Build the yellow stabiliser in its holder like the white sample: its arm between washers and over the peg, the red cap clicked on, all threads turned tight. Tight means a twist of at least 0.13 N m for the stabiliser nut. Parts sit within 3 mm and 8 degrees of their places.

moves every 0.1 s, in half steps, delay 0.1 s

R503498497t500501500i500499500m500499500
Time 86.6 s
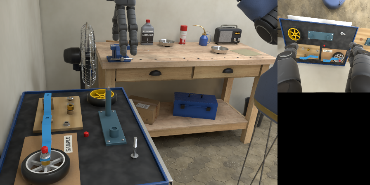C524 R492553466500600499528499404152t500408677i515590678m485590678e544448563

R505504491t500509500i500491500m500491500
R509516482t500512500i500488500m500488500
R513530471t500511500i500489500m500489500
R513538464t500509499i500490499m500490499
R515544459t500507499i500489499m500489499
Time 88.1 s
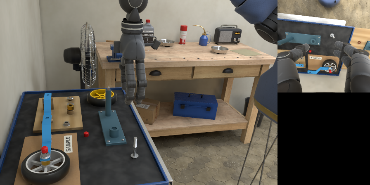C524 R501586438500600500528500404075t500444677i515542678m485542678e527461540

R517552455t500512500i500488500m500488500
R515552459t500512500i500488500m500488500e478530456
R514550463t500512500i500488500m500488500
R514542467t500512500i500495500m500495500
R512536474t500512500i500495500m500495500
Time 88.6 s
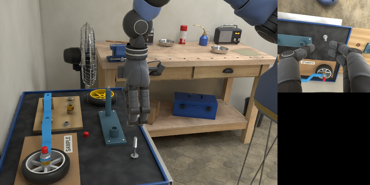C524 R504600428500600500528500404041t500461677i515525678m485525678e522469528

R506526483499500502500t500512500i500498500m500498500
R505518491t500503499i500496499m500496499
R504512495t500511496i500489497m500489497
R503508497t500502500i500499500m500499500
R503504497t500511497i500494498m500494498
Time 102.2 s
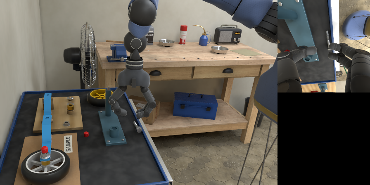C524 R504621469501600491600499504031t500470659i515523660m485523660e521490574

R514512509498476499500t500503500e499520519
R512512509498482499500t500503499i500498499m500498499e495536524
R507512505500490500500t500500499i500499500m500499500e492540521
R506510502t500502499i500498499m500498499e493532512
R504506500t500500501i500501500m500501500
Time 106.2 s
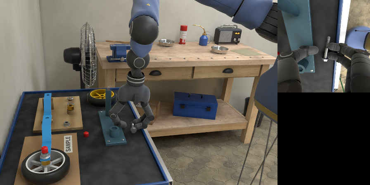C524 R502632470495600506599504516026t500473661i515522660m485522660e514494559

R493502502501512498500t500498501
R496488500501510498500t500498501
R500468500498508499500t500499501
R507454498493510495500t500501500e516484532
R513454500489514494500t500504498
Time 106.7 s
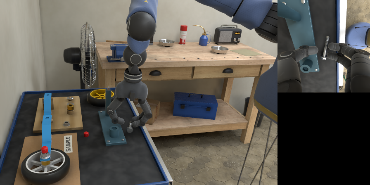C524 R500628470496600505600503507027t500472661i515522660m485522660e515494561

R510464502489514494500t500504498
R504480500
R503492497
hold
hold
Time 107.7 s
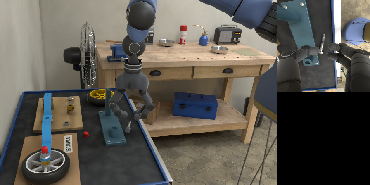C524 R502622470500600500600500508023t500476659i515522660m485522660e518492568

R502500490501462503500e497496490
R502498490499462502500e500494494
R501498492499462502500e501496498
R503500493499462502500e500498496
R501500492499462502500e499498497
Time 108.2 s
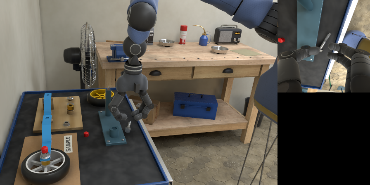C524 R501623468498600499591502541023t500476659i515522660m485522660e518490565

R501498492499462502500e500498500
R501498492497462501500
R502498490497462501500
R501500492499462502500
R501500492499462502500e500496496
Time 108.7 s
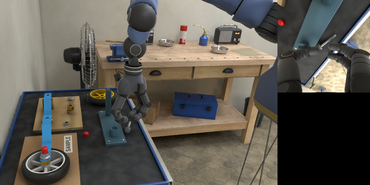C524 R501623466498600497571504570023t500476659i515522660m485522660e518489564

R499500491499462502500e501496498
R499498491497462501500e501500498
R501500492497462501500e500502504
R501500492497462501500
R503502493498462499500
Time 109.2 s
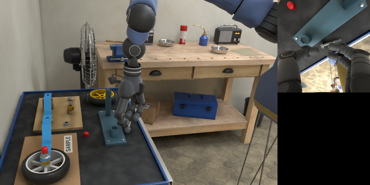C524 R500624464498600495542505590023t500476659i515522660m485522660e518487563

R502504494500462500500e491530512
R500504494499462502500e489540517
R500508496497464501500
R502510494498468499500
R504522495500480500500
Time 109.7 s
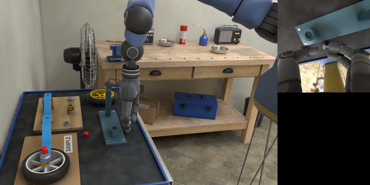C524 R500626463499600493510507599023t500476659i515522660m485522660e517492565

R504530495
R503528499
R503518499
R503508499
R503502499
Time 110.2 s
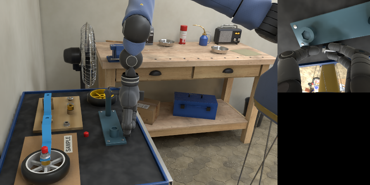C524 R500633463500600493504507600023t500476659i515522660m485522660e515496563

R503500499
hold
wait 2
Rt500505500i500495500m500494500
hold
Ri500495500
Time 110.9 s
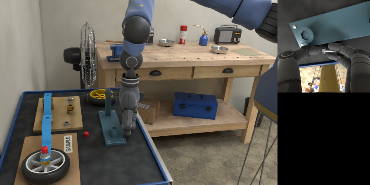C524 R500633463500600493504507600021t500477659i515521660m485521661e515497563

Rt500504500i500495500m500494500
Ri500495500m500494500
Rt500504500i500495500m500494500
Rt500504499i500494499m500494499
Rt500504499i500494499m500495499
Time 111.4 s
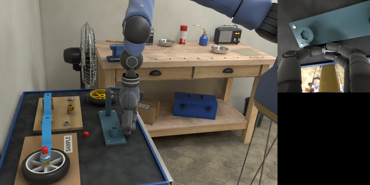C524 R500633463500600493504507600007t500484659i515515661m485512661e515497563

Rt500499499i500494499m500500499
Rt500501499i500499499m500499499
Rt500503498i500498498m500497498
Rt500505498i500497498m500496498
R501496498t500504498
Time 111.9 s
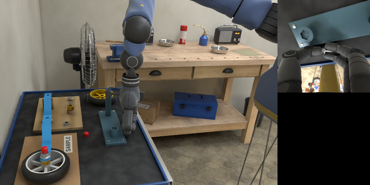C524 R500633463500600493504507600005t500485659i515514660m485510660e515497563

R501490498
hold
hold
hold
R504496482500494500500e496496488
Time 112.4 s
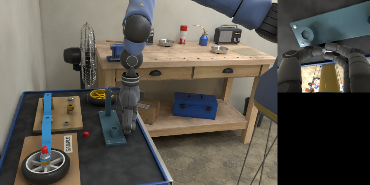C524 R500632463500600493504507600004t500486658i515513660m485510660e515496563

R509496469500490500500e493496472
R512496457500488500500e490498464
R512496456500488500500e490502464
R513496454500488500500e491500462
R512498456500490500500e491502462
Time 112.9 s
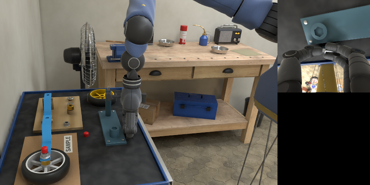C524 R502632456500600493496507600004t500486658i515514661m485510660e513495556

R510498455e491504462
R509498454e491506462
R505498453e492504465
R501498451
R496498449497502501500
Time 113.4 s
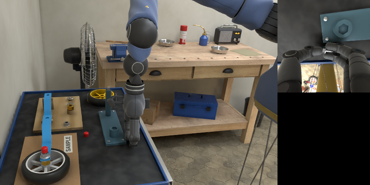C524 R504632445501600494492506600004t500486658i515515661m485510660e511495545

R489498449497506501500
R482500451500510500500
R490500453500512500500t500502499i500498499
R495496456500514500500
R498494459499516502500
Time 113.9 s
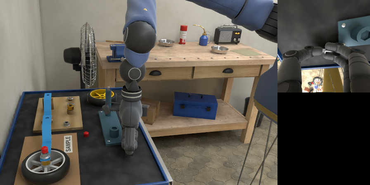C524 R502632432500600493499507600003t500486658i515513660m485510660e509496534

R498496465499516502500
R496500471497516501500
R497500480498512499500
R499500487500508500500
R501500492
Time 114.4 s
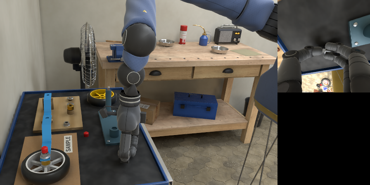C524 R500632425499600493513507599004t500486658i515514660m485510660e508499528

R504502495
R503500497e500500496
hold
hold
hold
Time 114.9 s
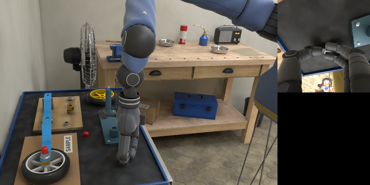C524 R500633423499600493514507599004t500485658i515514660m485510660e508498526

R503498499t500502499i500499500m500498499
Rt500501500m500499500
R503490499t500499500i500501500m500501500
R503480499500502500500t500498500i500502500m500502500
R504474500500510500500t500496500i500504500m500504500
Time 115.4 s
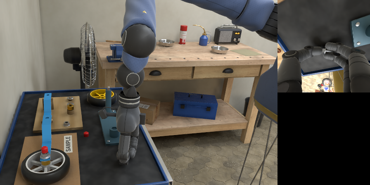C524 R500632423499600493514507599006t500485659i515514661m485511661e508498526

R504474500501518498500t500495500i500505500m500505500
R502480501501526498500t500494500i500506500m500510500
R501488503501532498500
R503492503501536498500
R505492504501538498500
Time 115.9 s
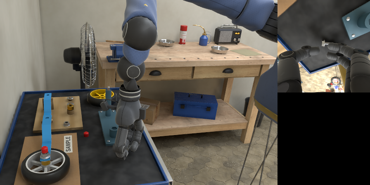C524 R500628424499600493535506593020t500478659i515521661m485520660e509497529

R504494506503538499500
R504496508501536498500e498510506
R504496506501536498500
R504496506501536498500
R504498506501536496500
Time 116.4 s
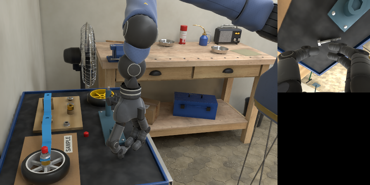C524 R501627426499600494564505576022t500477659i515521661m485522661e508499531

R504498506500536496500
R504498506499536497500
R504496506498536499500e498510516
R506496507501536498500
R506498507501536498500
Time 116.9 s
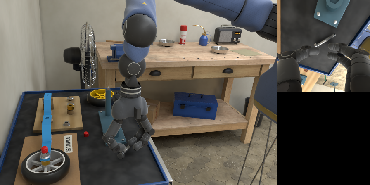C524 R501627428500600493586504551022t500477659i515521661m485522661e507502534

R504498506499536497500
R504498508499536497500
R504498508498536499500
R504498506498536499500
R506498507498536499500e499510515
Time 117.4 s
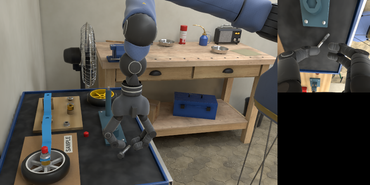C524 R501627430499600492598502520022t500477659i515521661m485522661e507505538

R506498507499536497500
R504496506499536497500
R504498506498536499500
R504498508498536499500
R506498507498532499500
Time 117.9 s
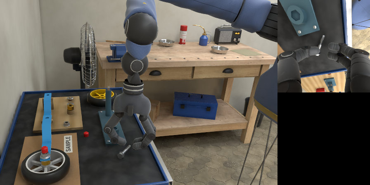C524 R502627432498600491599501487022t500477659i515521661m485522661e507508542

R505498504498520499500
hold
hold
hold
R491506496502514501500
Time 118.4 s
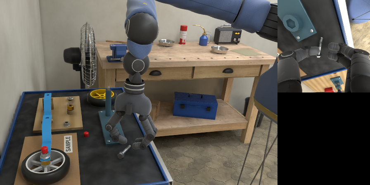C524 R502627433498600490597500475022t500477659i515521661m485522661e507510544

R482516496504526500500e496508483
R485524494504520500500
R495524496502510501500
R500520500
R502514501
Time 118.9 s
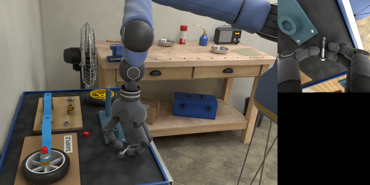C524 R499632432497600493592500462022t500477659i515521661m485522661e506512541

R503508499
hold
hold
R501500498i500501500
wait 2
Rt500505500i500497501m500495500
